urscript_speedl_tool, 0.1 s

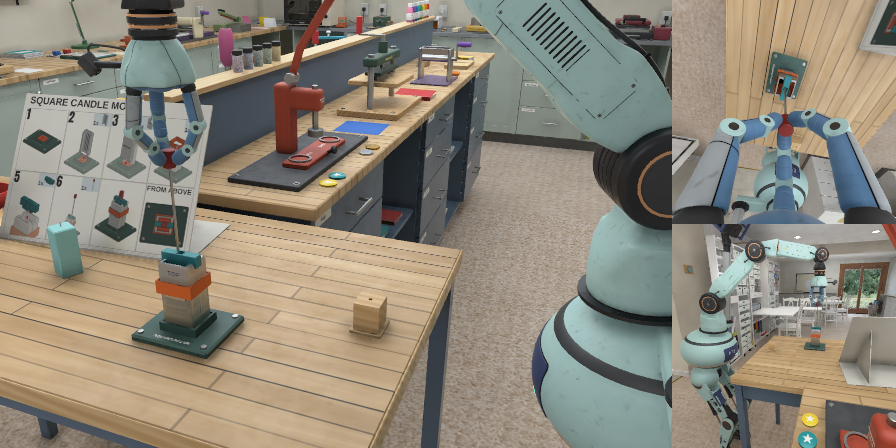R -224 229 772, 0 100 0, 60 0 80, 10, tips 0 -11 145, 12 7 145, -13 8 145. Base. Camera 507, 0 39 92, 100 0 0

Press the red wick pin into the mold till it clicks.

speedl(in_tool([-0.005, 0.001, 0.036, 0.00, 0.00, 0.00]), a=5)
rq_move(218)
set_thumb([0.000, 0.000, 0.000])
set_index([0.000, 0.000, 0.000])
set_middle([0.000, 0.000, 0.000])
set_base([0.000, 0.000, 0.00])
